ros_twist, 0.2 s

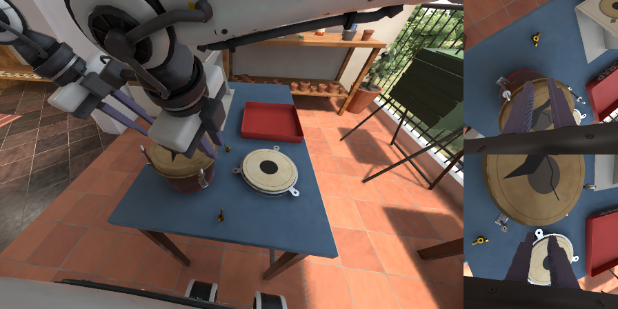R 397 85 162, 40 -7 -91, 88 -26 41, 23. L 459 283 157, 31 -33 -89, 88 -27 40, 23. Base. Head 8 46. Camera 150 11 406, 69 10 -72, 14 -99 0

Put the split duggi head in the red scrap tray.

right_twist: {linear: {x: 0.000, y: 0.001, z: -0.006}, angular: {x: 0.00, y: 0.00, z: 0.00}}
right_gripper: {position: 0.023}
left_twist: {linear: {x: 0.000, y: 0.000, z: 0.000}, angular: {x: 0.00, y: 0.00, z: 0.00}}
left_gripper: {position: 0.023}
cmd_vel: {linear: {x: 0.000, y: 0.000}, angular: {z: 0.00}}
head: {pan: 0.00, tilt: 0.00}
